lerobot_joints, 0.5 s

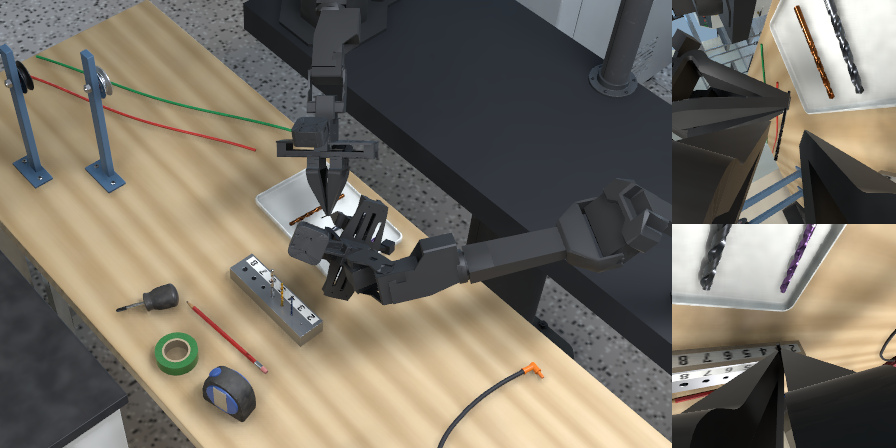R joints 46 24 89 7 25 9, 460 -39 95, 43 52 -74, -58 78 21, 1. L joints 32 52 49 67 74 -37, 484 -4 108, -29 -86 -42, 62 16 -77, 18. Camera 1212 763 1383, -44 -46 -77, -75 66 3
{"right_j1.pos": 46.2, "right_j2.pos": 23.5, "right_j3.pos": 89.2, "right_j4.pos": 6.5, "right_j5.pos": 25.2, "right_j6.pos": 9.1, "right_grip.pos": 1, "left_j1.pos": 31.8, "left_j2.pos": 51.9, "left_j3.pos": 48.8, "left_j4.pos": 67.2, "left_j5.pos": 73.7, "left_j6.pos": -36.9, "left_grip.pos": 28}

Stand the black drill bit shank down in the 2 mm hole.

{"right_j1.pos": 46.2, "right_j2.pos": 23.5, "right_j3.pos": 89.2, "right_j4.pos": 6.6, "right_j5.pos": 25.2, "right_j6.pos": 9.1, "right_grip.pos": 0, "left_j1.pos": 33.5, "left_j2.pos": 56.1, "left_j3.pos": 41.2, "left_j4.pos": 66.3, "left_j5.pos": 73.9, "left_j6.pos": -33.2, "left_grip.pos": 23}
